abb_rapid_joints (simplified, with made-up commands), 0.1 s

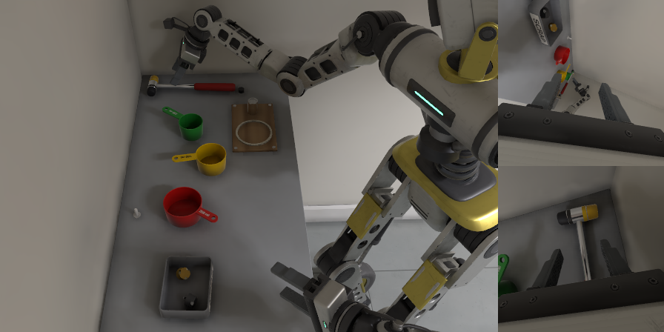R joints 15 37 56 71 24 -85 150, 348 -701 58, 45 -22 -86, -47 -88 -2, 60. L joints 38 54 -43 104 -59 42 -146, 478 110 207, 29 -92 -27, 17 -22 96, 60. Torso joints 403. Base. Camera 749 478 991, -33 -59 -73, -88 48 0
T_ROB_R: MoveAbsJ [14.7,36.8,55.7,71.5,24.0,-84.8,150.0], v10, fine, tool0;
T_ROB_R: g_MoveTo 60.0;
T_ROB_L: MoveAbsJ [37.7,54.3,-43.5,104.0,-58.6,41.9,-145.5], v10, fine, tool0;
T_ROB_L: g_MoveTo 60.2;
Set_torso [402.7];
Set_base [0.0,0.0,0.0];

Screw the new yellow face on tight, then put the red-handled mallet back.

T_ROB_R: MoveAbsJ [14.2,41.0,54.1,76.5,27.0,-92.1,146.5], v300, fine, tool0;
T_ROB_R: g_MoveTo 70.0;
T_ROB_L: MoveAbsJ [37.8,54.3,-43.5,104.0,-58.6,41.9,-145.5], v10, fine, tool0;
Set_base [-0.2,0.0,0.0];
